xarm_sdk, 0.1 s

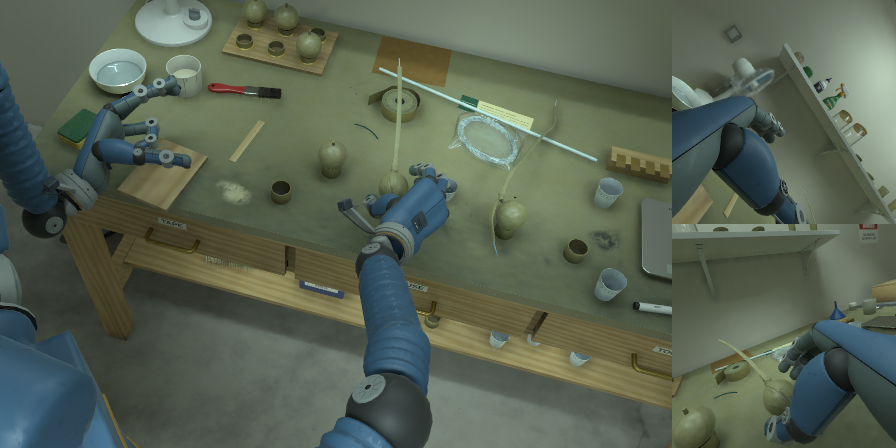R 841 399 83, 23 74 -63, 96 -8 26, 87, tips 27 18 198, 42 132 200, 11 131 200, -18 65 106. L 453 672 214, 95 -28 9, -26 -95 -18, 154, tips 26 18 196, 41 -167 199, 11 -168 200, -18 -64 107. Camera 180 -322 1246, 34 48 -80, 86 -50 7
right.set_servo_cartesian([840.7, 398.9, 83.1, 157.8, -47.1, 101.9])
right.set_gripper_position(482)
right.move_thumb(26.7, 18.2, 198.1)
right.move_index(41.6, 131.6, 199.8)
right.move_middle(10.9, 130.8, 199.6)
right.move_ring(-18.3, 64.8, 106.4)
left.set_servo_cartesian([452.9, 671.8, 214.3, -63.2, -78.5, -132.9])
left.set_gripper_position(850)
left.move_thumb(26.4, 17.7, 196.3)
left.move_index(41.4, -166.8, 198.6)
left.move_middle(10.9, -167.6, 199.6)
left.move_ring(-18.1, -64.5, 107.1)

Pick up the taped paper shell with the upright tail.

right.set_servo_cartesian([846.9, 412.9, 69.5, 156.8, -47.3, 101.9])
right.set_gripper_position(440)
right.move_thumb(26.7, 22.2, 198.1)
right.move_index(41.6, 126.6, 199.8)
right.move_middle(10.9, 125.8, 199.6)
right.move_ring(-18.2, 64.6, 106.7)
left.set_servo_cartesian([452.6, 671.6, 214.5, -63.0, -78.3, -133.1])
left.move_thumb(26.4, 17.3, 196.4)
left.move_index(40.8, -167.0, 198.5)
left.move_middle(10.6, -167.6, 199.6)
left.move_ring(-18.1, -64.5, 107.0)
